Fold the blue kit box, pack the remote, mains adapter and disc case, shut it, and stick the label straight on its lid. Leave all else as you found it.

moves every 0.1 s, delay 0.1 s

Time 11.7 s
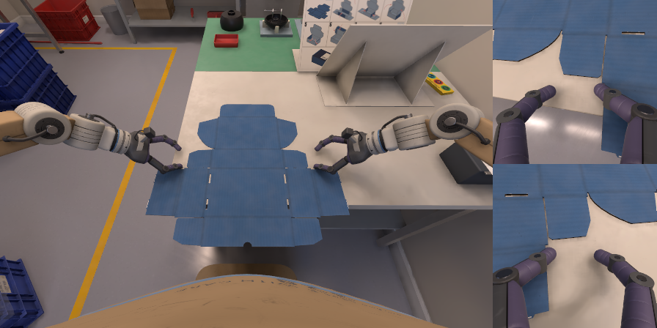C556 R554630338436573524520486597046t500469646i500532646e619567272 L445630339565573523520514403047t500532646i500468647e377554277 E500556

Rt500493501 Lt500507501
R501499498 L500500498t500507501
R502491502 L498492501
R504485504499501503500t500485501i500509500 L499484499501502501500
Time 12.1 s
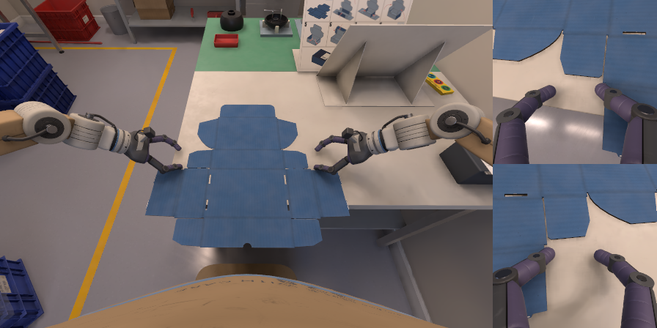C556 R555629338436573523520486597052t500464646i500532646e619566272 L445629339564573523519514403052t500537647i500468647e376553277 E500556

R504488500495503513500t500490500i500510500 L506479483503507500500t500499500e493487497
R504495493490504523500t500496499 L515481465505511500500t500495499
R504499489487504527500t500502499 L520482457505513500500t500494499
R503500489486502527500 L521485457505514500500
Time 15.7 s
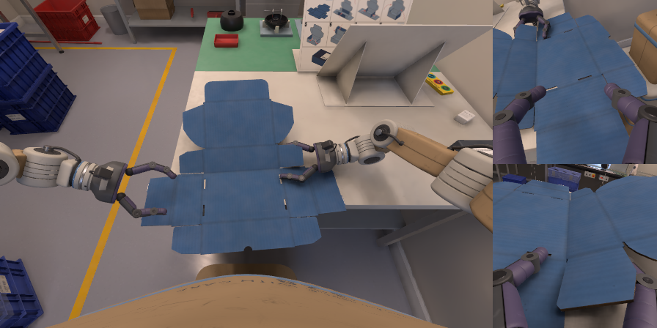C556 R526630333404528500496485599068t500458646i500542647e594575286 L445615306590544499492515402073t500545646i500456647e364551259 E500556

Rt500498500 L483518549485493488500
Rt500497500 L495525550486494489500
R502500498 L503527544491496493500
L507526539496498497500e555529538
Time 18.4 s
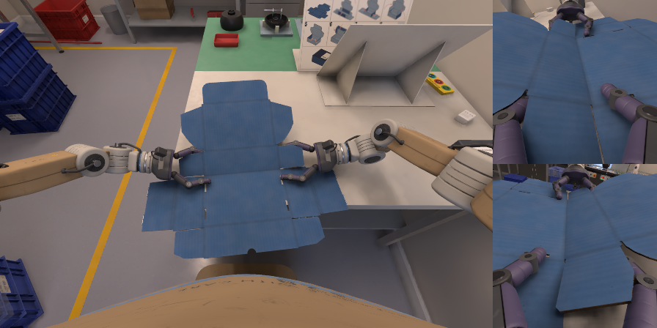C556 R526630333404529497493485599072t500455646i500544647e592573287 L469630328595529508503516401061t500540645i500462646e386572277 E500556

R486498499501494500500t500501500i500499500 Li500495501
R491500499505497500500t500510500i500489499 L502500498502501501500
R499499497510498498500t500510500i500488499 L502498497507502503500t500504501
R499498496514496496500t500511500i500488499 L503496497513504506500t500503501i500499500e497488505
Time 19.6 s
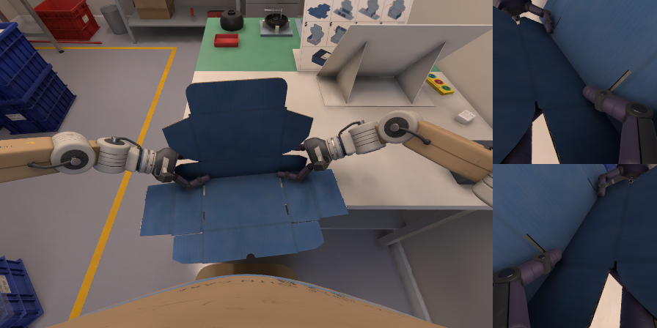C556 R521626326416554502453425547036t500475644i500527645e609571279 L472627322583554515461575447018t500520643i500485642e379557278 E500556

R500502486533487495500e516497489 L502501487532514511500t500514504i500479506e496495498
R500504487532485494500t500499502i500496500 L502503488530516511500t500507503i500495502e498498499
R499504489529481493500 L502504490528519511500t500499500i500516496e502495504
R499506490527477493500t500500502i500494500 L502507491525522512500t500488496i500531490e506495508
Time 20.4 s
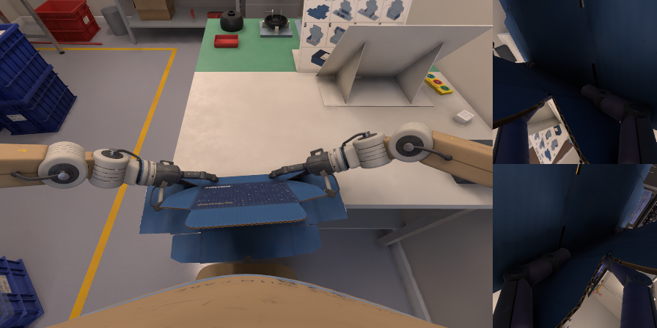C556 R522628321420559507442427464030t500487644i500533648e614567278 L472628317579558521438575525029t500516642i500471647e377553280 E500556

R497507503488508501500t500492502i500495499 L500507502489495498500t500492498i500531489
R496502506473521504500t500486502i500496499 L501502506475482493500t500506502i500513497
R496497509466525506500t500483502i500498500 L500498509468477490500t500514503i500499500
R498495510465522507500t500484502i500501500 L500496509467480489500i500492501
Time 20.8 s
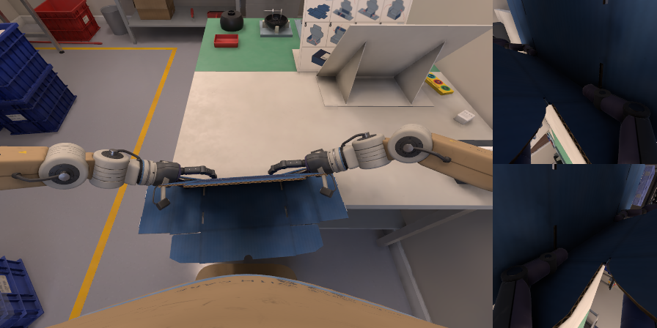C556 R521627322419558508442418506034t500480644i500530647e613570276 L472627318579557522445582485026t500521644i500478645e377555277 E500556

R499497512465518506500t500480502i500505500 L498497511466483489500t500519502i500483501e506502505
R500499513463515506500t500482502i500503500 L497498512465485489500t500515502i500493500e508503507
R502498514457517506500t500477501i500507500 L496498514459483487500t500522501i500491500e510507507
R502498515456517506500i500503500 L496498515458484487500i500498500
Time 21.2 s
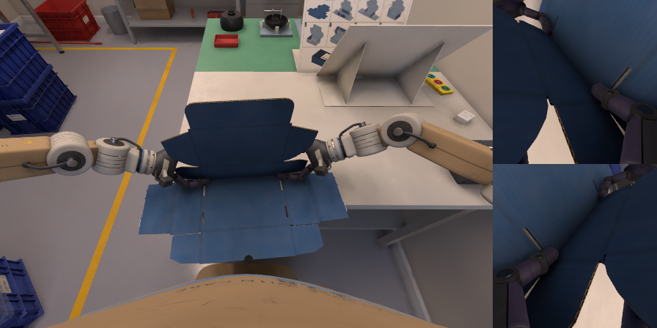C556 R521626328415552498458433561050t500467645i500534647e606570282 L471626324585552512469567433050t500532645i500466646e380557279 E500556

R499497517482505505500t500483500 L498497518483496492500t500516500
R497497518510493504500t500490500 L501497520510509498500
R501498513515495502500t500496501 L504498522515513500500t500494500i500511498
R507501505504505500500 L506500519504510500500t500481498i500522495
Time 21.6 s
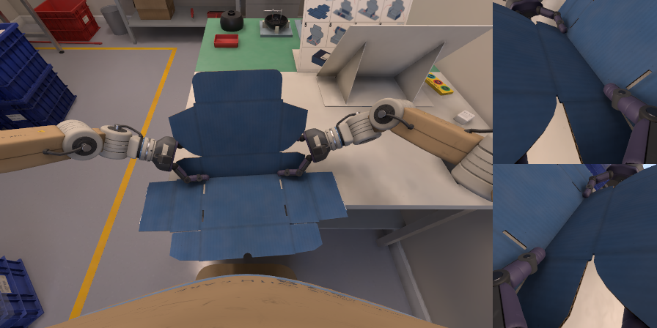C556 R521624334412547495462435566064t500455645i500536647e599567288 L472624332588547504469565431060t500542645i500466646e387558285 E500556

R511503493483516499500t500506501i500492499 L501501504483496500500t500479497i500523494
R515502484468521500500t500503500i500503500 L492500490468484501500t500486498i500511497
R525494486474515500500t500503500 L475494487474486501500t500498500i500498501
R537488493487507500500 L462487493488493500500t500510502i500484504
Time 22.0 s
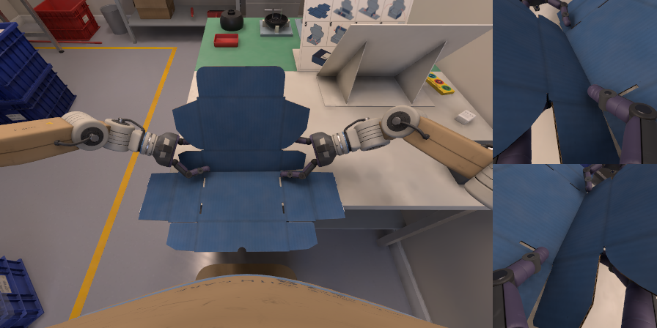C556 R527624330412548500479460589060t500460646i500536647e606572280 L468624330588548500479540411024t500524643i500484642e385558283 E500556

R543485498495503501500 L456484499496498500500t500515503i500478505
R543485499497502501500 L457485501497499500500t500513502i500481503
R543484499497501500500 L458485500497499500500
R540485497500499500500 L460485498500500499500t500502500i500496500
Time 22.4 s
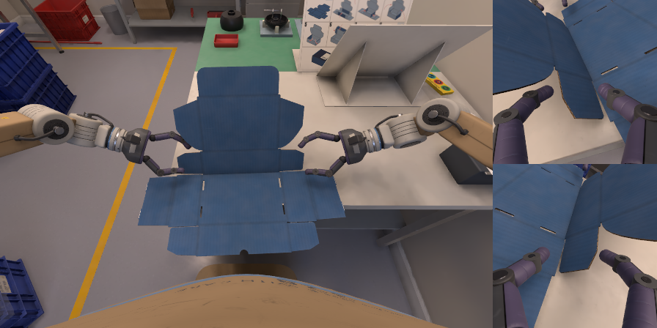C556 R546618331412547501482465592062t500460646i500539647e615565277 L449618331588548501482535408060t500539646i500462647e378553278 E500556

R527486490515494502500 L472487490515506498500e485488487
R512489480530488504500 L488489481530512496500e482491482
R505490475538485504500e525499469 L495490475538515496500
R504491475540485504500e523496470 L496491475540515496500
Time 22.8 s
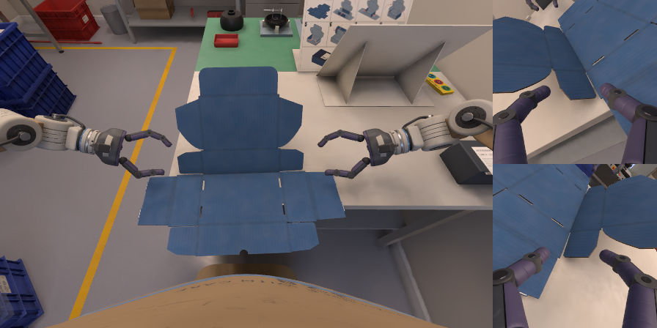C556 R554614325410543505472435571062t500460646i500539647e624563268 L441614324590543505472565429062t500539646i500461647e370548270 E500556

R504492474541486503500 L496492475541514497500
R503495474540487502500 L497495475540513497500
R502497474540488502500 L498497475540512498500
R501499474541489502500 L498500474541512499500
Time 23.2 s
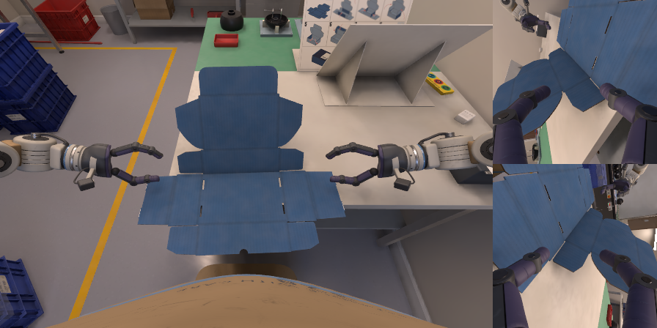C556 R555611314407536510466407515062t500460646i500539647e633560255 L440611314593535511466593485062t500539646i500461647e363547260 E500556

R501502474541490501500 L499502474541511499500
R500504474542490500500 L500504473543510500500
R499506475542491499500 L501506475542508501500
R499508475542492498500 L501508475542508501500
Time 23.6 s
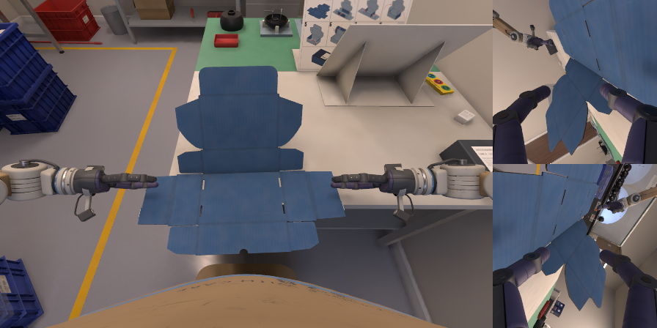C556 R555613304405528516468417455062t500460646i500539647e636558245 L440613304595528516468583545062t500539646i500461647e361549253 E500556

R499509475543493498500 L501509475542508502500
R498510476542494498500 L502510476542507503500
R498512477543495497500 L502511477543505503500
R499514479542496496500 L501513479543504503500
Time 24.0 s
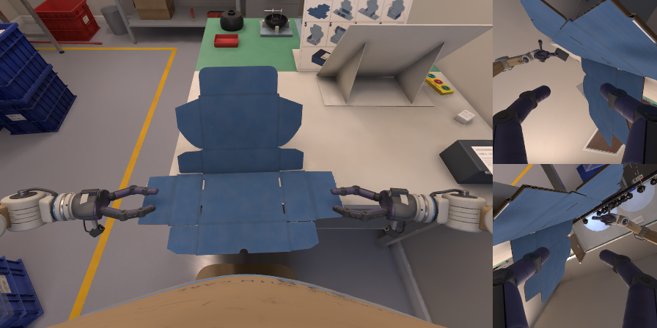C556 R554617295405520522471460413062t500460646i500539647e637559240 L441617295596519521472540587062t500539646i500461647e360552250 E500556

R499517480543496495500 L501516481543504504500
R499519484542497494500 L501519484542503505500
R499521488541498494500 L501522488541502506500
R499523492537499495500 L501524492537500505500
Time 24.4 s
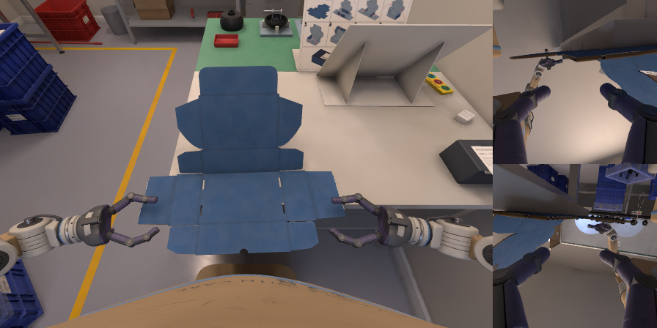C556 R554625288405512528475520405062t500460646i500539647e635566238 L441625289596511526477480595062t500539646i500461647e363562250 E500556

R499524494523500497500 L501523494522500503500
R500522496 L501522495508500501500
R500514497 L500513497
L500504498
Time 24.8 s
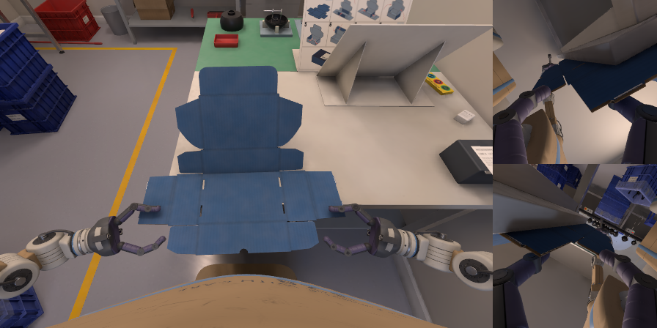C556 R554634287405508530476540411062t500460646i500539647e631573238 L441634287596508528478460589062t500539646i500461647e368572250 E500556

hold
hold
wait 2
R500499500 L499499500
L499500501
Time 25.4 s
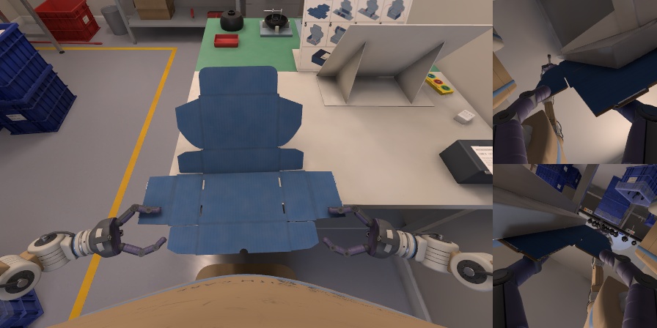C556 R554634287405508530476539411062t500460646i500539647e631573238 L441634287596508528477461589062t500539646i500461647e368572250 E500556

R500499500
L500499500
hold
hold
R500490500500500499500t500497500i500503500 L499490500500499500500t500503500i500496500
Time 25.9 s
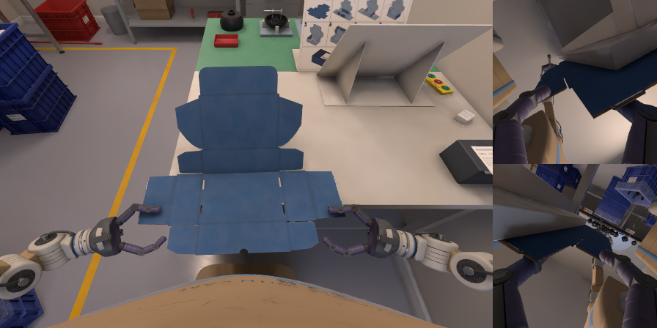C556 R553634287405509530476539411062t500460646i500539647e631574238 L441634287596508528477461589062t500539646i500461647e368572250 E500556

R501480501498500500500 L499481501498499500500
R501476503487500503500i500503500 L500477502487499498500t500503500
R500475504474500505500 L500477504474499495500
R500477507465500507500 L499478505465499493500
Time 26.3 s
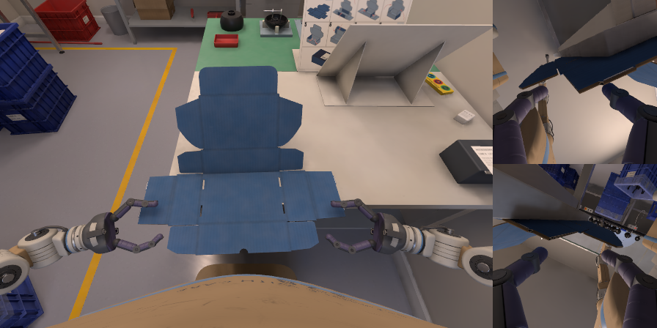C556 R554625289405512527474514404068t500458646i500542647e635566238 L441625289595511528474486595068t500543646i500458647e364563250 E500556

R501478511461501508500 L498478508460499492500
R502481514459501507500 L497480511459498493500
R502483517458501507500e502490511 L496482514458498493500
R502486519458502506500 L496484516458497493500
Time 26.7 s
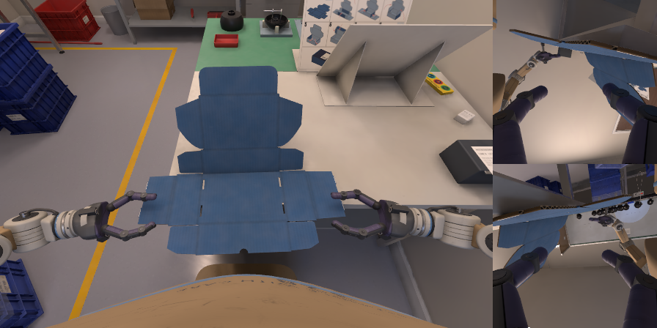C556 R554618295404516521474455414068t500458646i500542647e636561240 L439618294596516523472545585068t500543646i500458647e360555248 E500556

R503487521458503505500 L495486518458496494500
R503489521458504505500 L495489518459496495500
R502491521459504504500 L495491519459495495500
R501493522459505503500 L496492520459495496500
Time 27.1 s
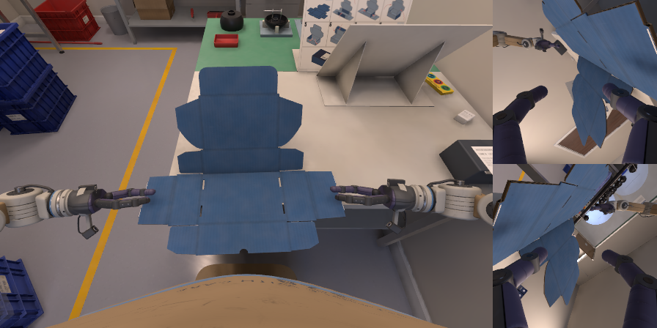C556 R555614303403520516475417451068t500458646i500542647e635561246 L438614301596521518473583548068t500543646i500458647e360552249 E500556

R501495523458505502500 L497495521458494496500
R500497522459505502500 L498498521459493497500e507501519
R499499522459506502500 L499500521459493497500
R499502522459507501500 L500502521459493498500
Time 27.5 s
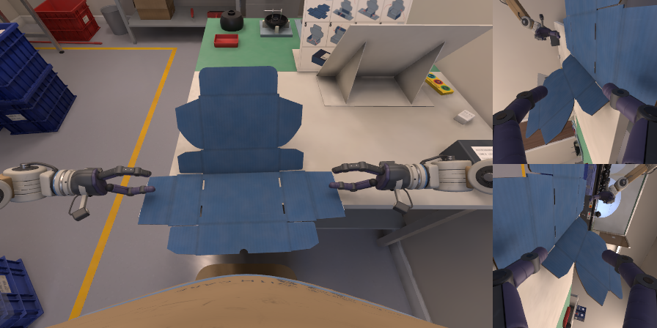C556 R555614314404525509477404518068t500458646i500542647e631565255 L436614311596526512477595481068t500543646i500458647e362553255 E500556

R498504522459507499500 L501505520458492498500
R497506521459507499500 L501507519459491499500
R496509519459508498500 L502509518459491500500
R496510519459509497500 L503510518459490500500
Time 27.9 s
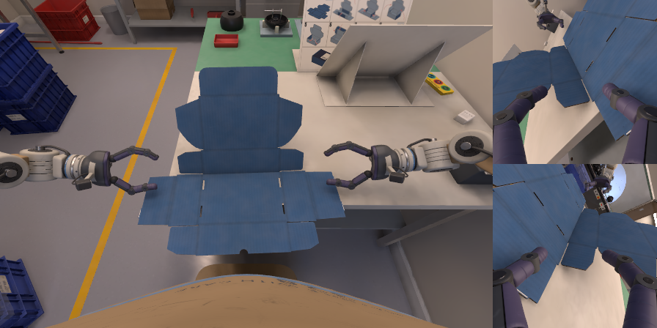C556 R555617322404529503480428566068t500458646i500542647e622567268 L437618319595530508483572432068t500543646i500458647e368556263 E500556

R496510519460509497500 L503509517460490501500
R495511519459510497500 L503510518459489501500
R492510517462509496500 L506509517462489501500t500499500i500502500
R478508510478505497500 L522509510478494501500i500501500
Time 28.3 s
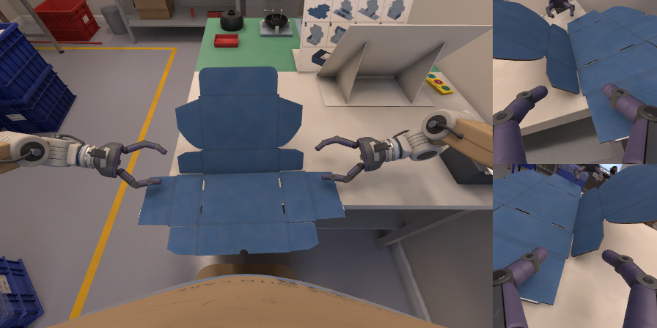C556 R552622330406533497490478597068t500458646i500542647e607564284 L438622326594534503496522403068t500543646i500458647e375560272 E500556

R461507502494501498500 L538507504
R452508495502499499500e491521494 L548506500502500501500
R452507495504499499500 L550506500504500501500
R452506496504500500500 L549506500504501501500e518511511
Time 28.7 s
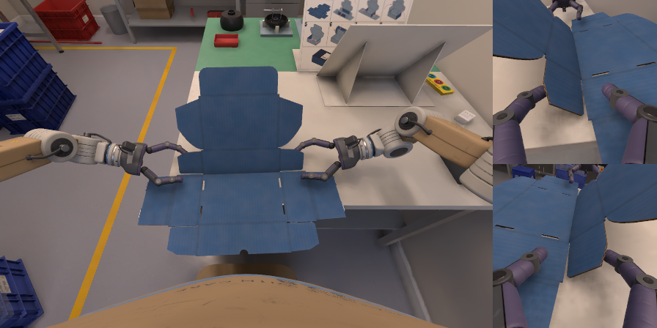C556 R535626330406535496489482598068t500458646i500542647e601571284 L456626327594535503496518402067t500542646i500459647e381566276 E500556

R455506497505499500500t500501500i500498500 L545506500504502501500t500499500i500502500e520509512
R470506496511496500500t500505500i500493500 L530505498511504501500i500501500e513506508
R489504496517494499500t500501500i500499500 L512505496517505502500e504501503
R498500495519494497500t500506499i500492499 L503500495518506505500t500499500
